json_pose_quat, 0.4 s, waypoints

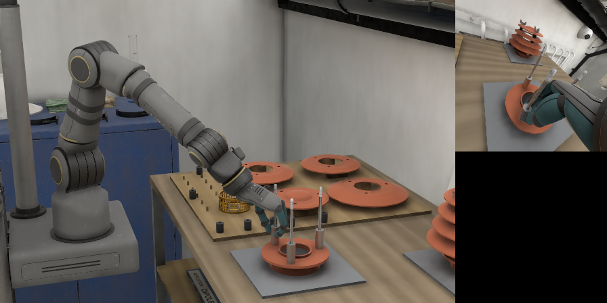R 419 -322 71, 26 22 -94, 65 -76 0, 9, tips 11 28 105, 18 52 107, 3 48 105. Base. Camera -35 -1578 628, 26 92 -28, 96 -28 -1
{"arm": {"position": [0.419, -0.322, 0.071], "rotation": [0.061, -0.925, -0.339, -0.162], "gripper": 0.009, "thumb": [0.011, 0.028, 0.105], "index": [0.018, 0.052, 0.107], "middle": [0.003, 0.048, 0.105]}, "base": [0.000, 0.000, 0.000]}

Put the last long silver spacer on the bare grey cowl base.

{"arm": {"position": [0.419, -0.322, 0.074], "rotation": [0.061, -0.924, -0.340, -0.162], "gripper": 0.013, "thumb": [0.011, 0.027, 0.105], "index": [0.017, 0.055, 0.107], "middle": [0.003, 0.051, 0.106]}}
